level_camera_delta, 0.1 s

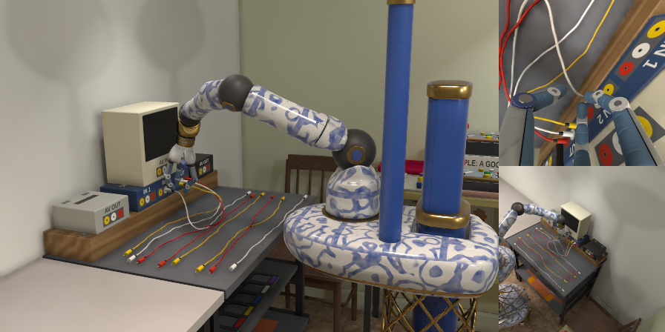R -251 491 1675, -24 96 11, -89 -26 37, 23, tips 0 -34 147, 11 6 147, -10 6 147. Base. Camera 608, 0 25 97, 100 2 0

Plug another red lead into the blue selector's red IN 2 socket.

R509482476499490497499t500500499i500500500m501499499 B500500500
